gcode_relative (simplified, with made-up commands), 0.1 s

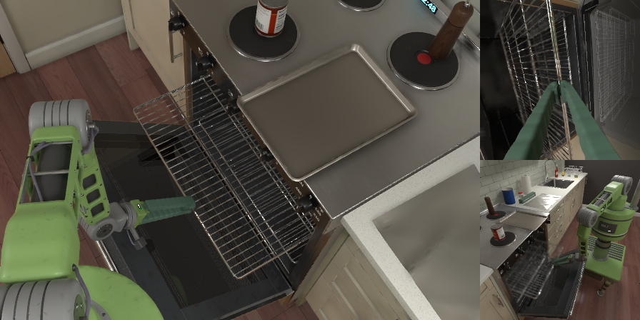R 444 -355 10, 10 -78 -62, -8 61 -79, 0. Camera -156 -156 1498, 40 -24 -88, -41 -91 6

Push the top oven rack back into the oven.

G91 G1 X2.2 Y-20.6 Z0.2
